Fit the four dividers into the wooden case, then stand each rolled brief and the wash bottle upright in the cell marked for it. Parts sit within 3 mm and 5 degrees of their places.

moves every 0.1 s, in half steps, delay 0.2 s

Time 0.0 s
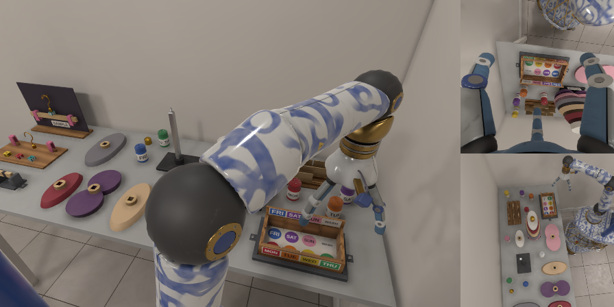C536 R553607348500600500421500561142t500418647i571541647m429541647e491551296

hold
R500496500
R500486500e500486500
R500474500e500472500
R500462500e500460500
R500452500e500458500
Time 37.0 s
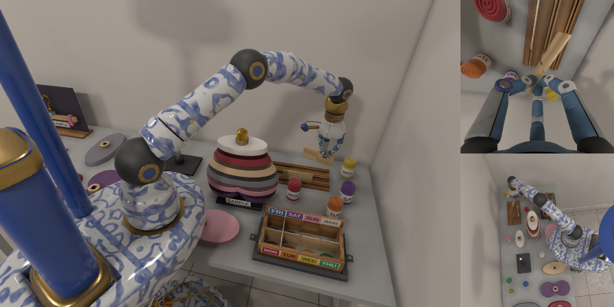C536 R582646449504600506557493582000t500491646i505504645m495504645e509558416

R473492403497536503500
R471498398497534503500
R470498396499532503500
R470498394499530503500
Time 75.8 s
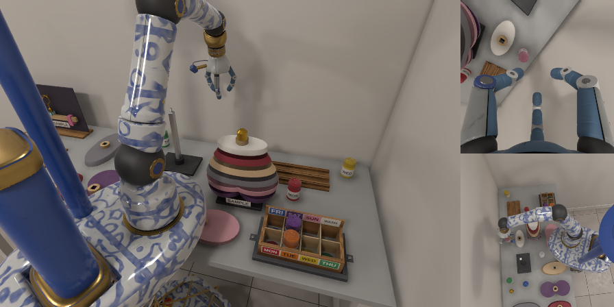C536 R483605495503598520512480597052t500466647i529517646m471517647e463520408

R386498493
R386498493
R386500493
R386500493
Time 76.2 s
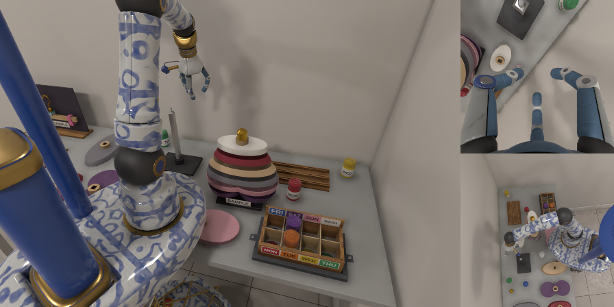C536 R459604494503598520512480597052t500466647i529517646m471517647e455517404

R386498493
R384498493501500502500
R386500493
R386506493
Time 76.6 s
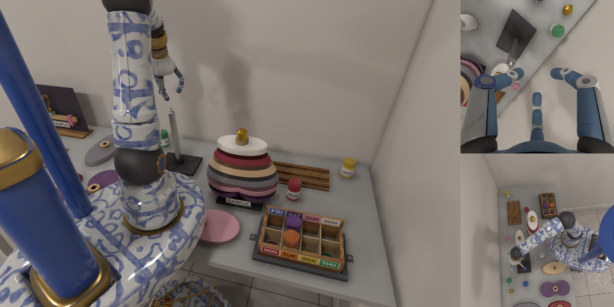C536 R435604492503598520513480597052t500466647i529517646m471517647e449517403

R390518493
R402544495
R417570496501502502500
R438590496
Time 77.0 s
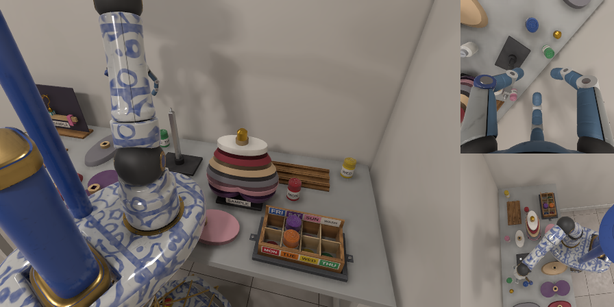C536 R411607490503598520513480597052t500466647i529517646m471517647e442518407

R455602496
R469610497
R480612497
R487610499
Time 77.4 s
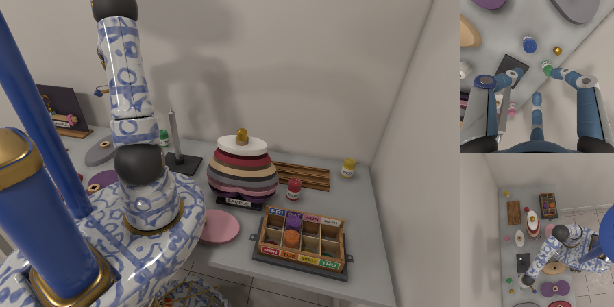C536 R399627489503598520514480597052t500466647i529517646m471517647e436523416

R493604498
R497582499
R500554500
R502524499
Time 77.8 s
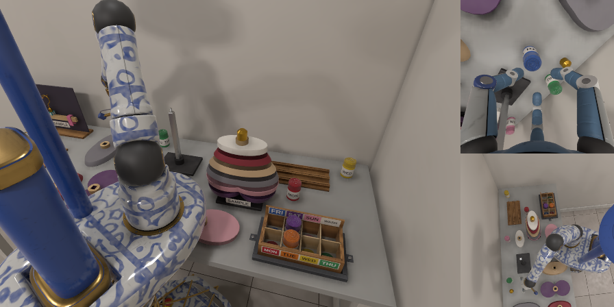C536 R396649489503598520514480597052t500466647i529517646m471517647e430532426

hold
hold
hold
hold
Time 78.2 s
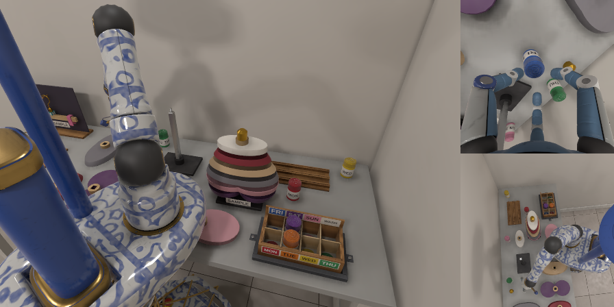C536 R396654489502598521514479597052t500466647i529517646m471517647e428535429

R500500500
R500506500t500497500i503501500m498501500
R501516502
R501530504t500498500i502501500
R501544504m499501500
R501544502
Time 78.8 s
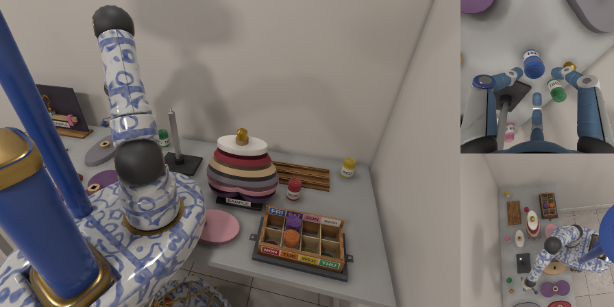C536 R396656490503598521514479597055t500464647i531518646m469517647e427535430

R500536500
R500520500
R499508498
hold
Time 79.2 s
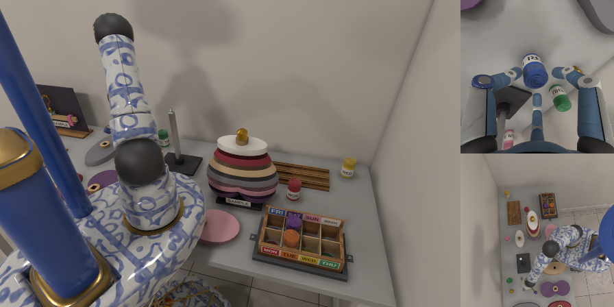C536 R397664490503598520514479597057t500463647i531518646m469518647e424540434

hold
hold
Rt500505500i496498500m505497500
hold
Rt500506500i496498500m505497500
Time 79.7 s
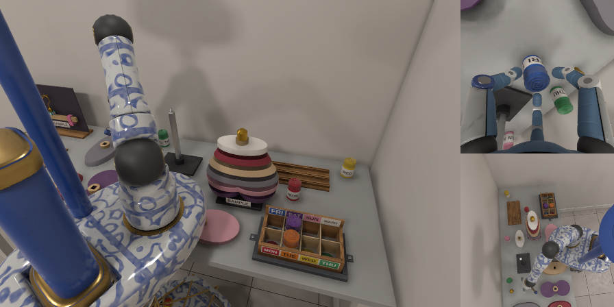C536 R396665490503598521514479597057t500463647i531518646m468518647e424541434

Rt500505500i496498500m505497500
Rt500505500i496498500m505497500
Rt500501500i496498500m501499500
Rt500502499i499499500m502498499
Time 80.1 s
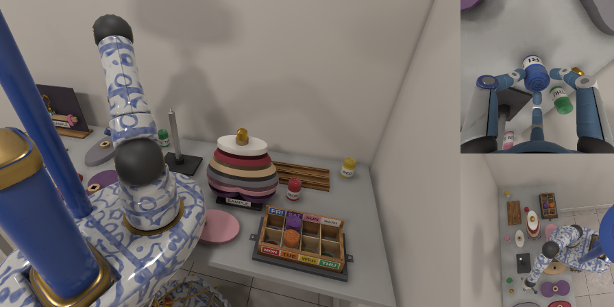C536 R396665490503598521514479597046t500470647i527516646m474515647e424541434

Rt500508497i492495497m510494496
Rt500514495i485491494m517490493
Rt500517494i481489491m521488490
R500490500
R500474500
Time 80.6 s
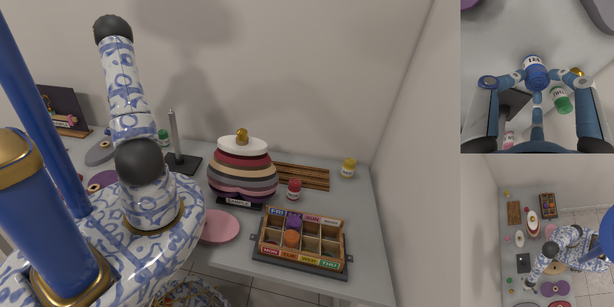C536 R396665490503598521514479597041t500472646i525515646m476514647e424541434

R501446502m519488491
R503416501
R504394500
R504386500
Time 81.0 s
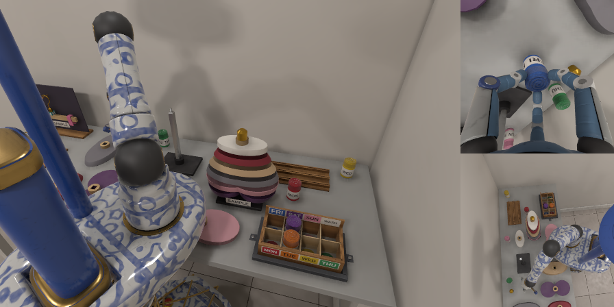C536 R396660490502598521514479597040t500472646i524514646m476514646e426538432

R507384502
R510384505499502498500
R515386505
R517386504
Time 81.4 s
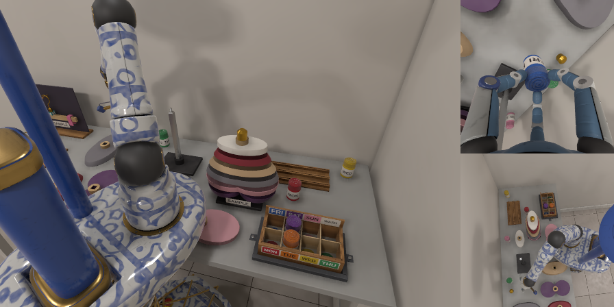C536 R397637490502598521514479597040t500472646i524514646m476514646e433527422

R524388506
R530388506
R543394507500502500500
R557402510
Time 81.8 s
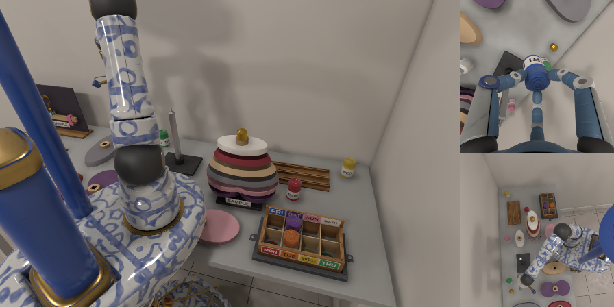C536 R401613491503598521514479597040t500472646i524514646m476514646e437521412

R576424514
R596454515
R609480516499502498500
R613492516
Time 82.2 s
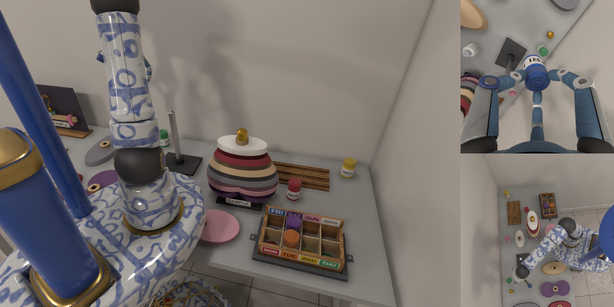C536 R413592493502598521515479597040t500472646i524514646m476514646e442517405

R614498518
R616500517
R615502516
R615502516
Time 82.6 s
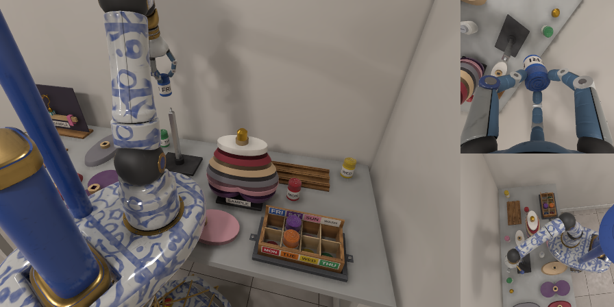C536 R436590496503598521516479597040t500472646i524514646m476514646e447517404

R613500516500502500500
R616500517
R615500516
R615500514
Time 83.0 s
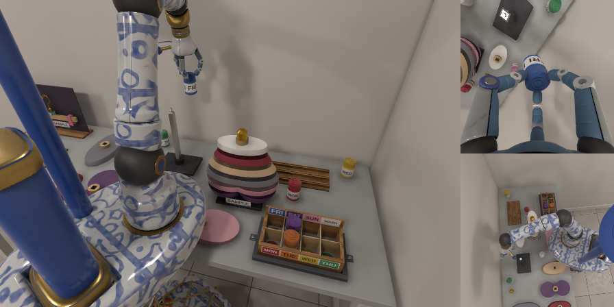C536 R460590500503598520516480597040t500472646i524514646m476514646e454518406

R615500509
R616500500
R614500484
R609500466499502498500
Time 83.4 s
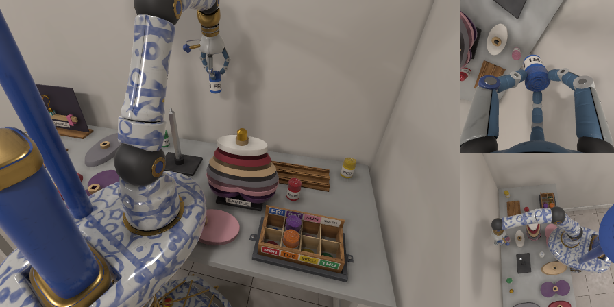C536 R484590503502598520516480597040t500472646i524514646m476514646e462522412

R597498445
R583500427
R568498409
R552498396
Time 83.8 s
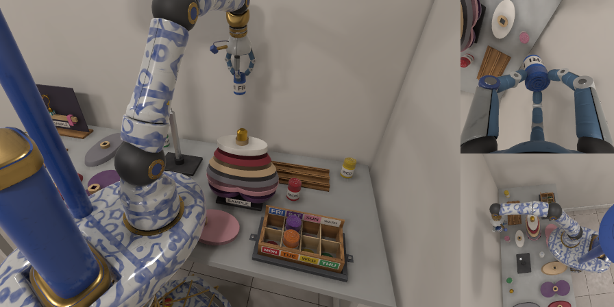C536 R507590497503598520517480597040t500472646i524514646m476514646e470524411

R537498389500502500500
R524500386
R516500387
R516500385i482489491m518487491
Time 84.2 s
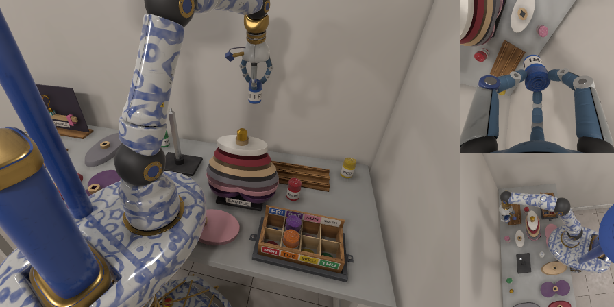C536 R519590477503598521517479596040t500472646i524514646m476514646e469518398

R516498385
R514498385
R514500385497502499500
R514500385
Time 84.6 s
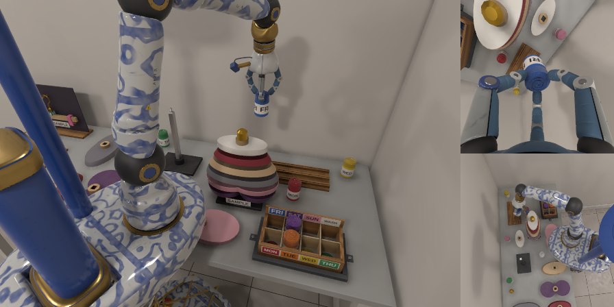C536 R523590453503598521517478596040t500472646i524514646m476514646e461513386

R516500385
R516500385
R516502385i483488492m519488491
R514508387
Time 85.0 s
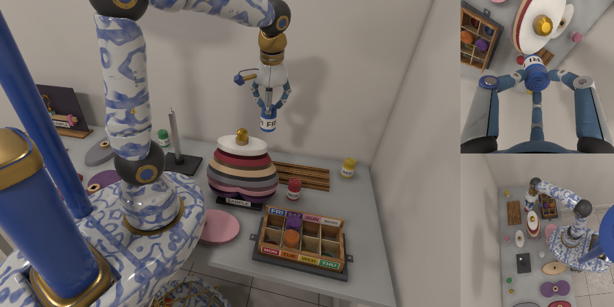C536 R526590429504598521518478596040t500472647i524514646m476513646e453511377

R514528396
R512556410
R511582427498502501500
R507598446
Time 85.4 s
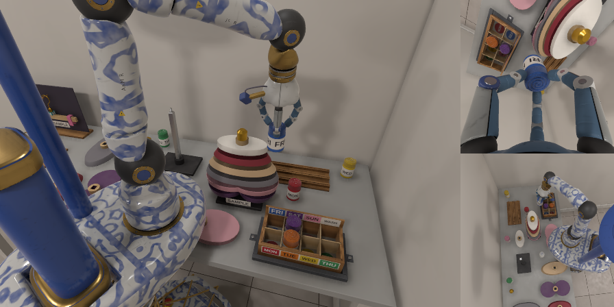C536 R529593405504598521518478596040t500472647i524514646m476513646e450511373

R503608463
R501612476
R502610482
R500610489
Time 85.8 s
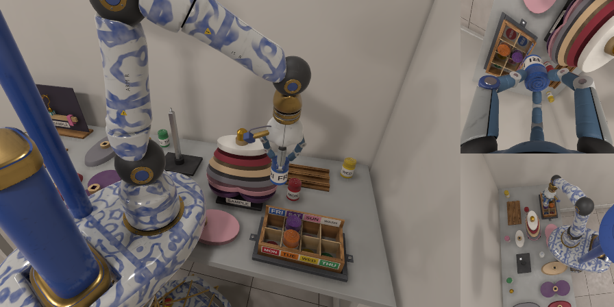C536 R531612393503598521519478596040t500472647i524514646m476513646e458512375

R498594494
R499566498
R499536498
R498516501498500501500
